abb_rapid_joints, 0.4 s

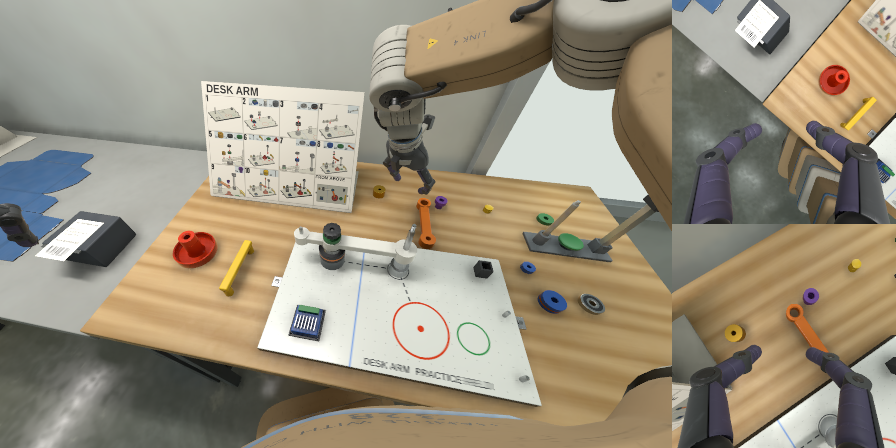R joints 121 7 -137 78 -70 17 -58, 515 -290 941, 20 -36 -91, -85 -52 1, 51, tips 0 -34 146, 0 34 146. L joints 157 47 -125 125 -81 25 -92, 360 356 1077, 28 10 -95, 35 -94 0, 52, tips 0 34 146, 0 -34 146. Torso joints 456. Base. Head -13 49. Camera 102 -16 1322, 64 -15 -75, -22 -98 0
T_ROB_R: MoveAbsJ [120.5,6.7,-136.5,77.8,-69.7,16.7,-57.8], vmax, fine, tool0;
T_ROB_R: g_MoveTo 51.4;
T_ROB_R: Set_thumb [0.0,-34.5,145.9];
T_ROB_R: Set_index [0.0,33.5,146.1];
T_ROB_L: MoveAbsJ [157.1,47.4,-125.3,125.0,-80.8,25.2,-91.9], vmax, fine, tool0;
T_ROB_L: g_MoveTo 51.7;
T_ROB_L: Set_thumb [0.0,34.5,146.2];
T_ROB_L: Set_index [0.0,-33.8,146.3];
Set_torso [455.9];
Set_base [0.0,0.0,0.0];
Set_head [-12.7,48.7];

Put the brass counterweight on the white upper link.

T_ROB_R: MoveAbsJ [114.5,15.9,-128.4,80.1,-62.7,-2.2,-89.3], vmax, fine, tool0;
T_ROB_R: g_MoveTo 51.7;
T_ROB_R: Set_thumb [0.0,-34.6,145.9];
T_ROB_R: Set_index [0.0,32.9,146.1];
T_ROB_L: MoveAbsJ [157.2,47.3,-125.2,124.9,-80.8,25.2,-91.9], vmax, fine, tool0;
T_ROB_L: g_MoveTo 52.1;
T_ROB_L: Set_thumb [0.0,35.2,146.2];
T_ROB_L: Set_index [0.0,-34.0,146.3];
